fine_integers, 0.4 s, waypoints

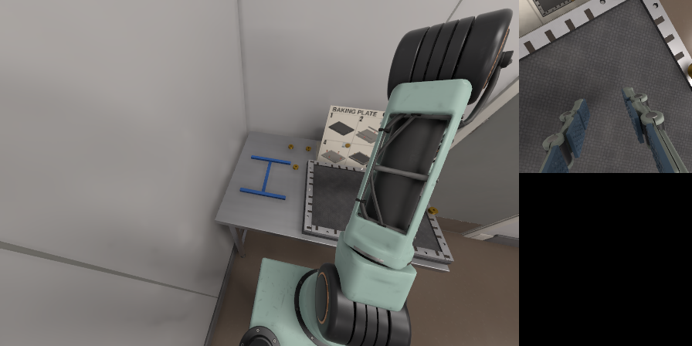R 489 -305 129, 17 -27 -95, -29 -93 21, 46. Base. Head 12 52. Camera -6 151 715, 60 13 -79, 21 -98 0
48935,-30497,12873,28486,-3979,3093,4552,0,0,0,2104,9083

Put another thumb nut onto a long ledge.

51603,-19409,13325,28589,2005,6134,4551,6,25,0,1981,8988
